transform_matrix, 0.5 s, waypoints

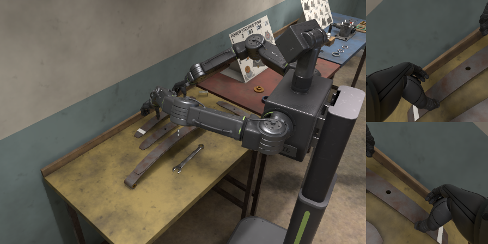R 665 -172 66, 1 10 -99, 99 -14 0, 54, tips 13 7 105, 18 73 106, 3 73 105, -11 74 103, -23 75 92. L 692 25 66, -1 -11 -99, -99 14 0, 54, tips 13 -6 105, 18 -73 106, 3 -73 105, -11 -73 102, -23 -75 92. Base. Camera -122 1065 1038, 42 -67 -61, -85 -53 1
right matrix: 0.136 0.991 0.013 0.665 0.985 -0.137 0.105 -0.172 0.106 -0.001 -0.994 0.066; gripper: 0.054; thumb: 0.013 0.007 0.105; index: 0.018 0.073 0.106; middle: 0.003 0.073 0.105; ring: -0.011 0.074 0.103; little: -0.023 0.075 0.092
left matrix: -0.136 -0.991 -0.013 0.692 -0.985 0.137 -0.106 0.025 0.106 -0.002 -0.994 0.066; gripper: 0.054; thumb: 0.013 -0.006 0.105; index: 0.018 -0.073 0.106; middle: 0.003 -0.073 0.105; ring: -0.011 -0.073 0.102; little: -0.023 -0.075 0.092
base: 0.000 0.000 0.000

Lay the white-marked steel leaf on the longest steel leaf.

right matrix: 0.137 0.990 0.013 0.665 0.985 -0.138 0.105 -0.175 0.106 -0.002 -0.994 0.035; thumb: 0.013 0.006 0.105; index: 0.018 0.072 0.106; middle: 0.003 0.072 0.105; ring: -0.011 0.073 0.103; little: -0.023 0.074 0.092
left matrix: -0.135 -0.991 -0.013 0.691 -0.985 0.136 -0.105 0.022 0.106 -0.001 -0.994 0.035; index: 0.018 -0.072 0.106; middle: 0.003 -0.071 0.105; ring: -0.011 -0.071 0.102; little: -0.023 -0.074 0.092
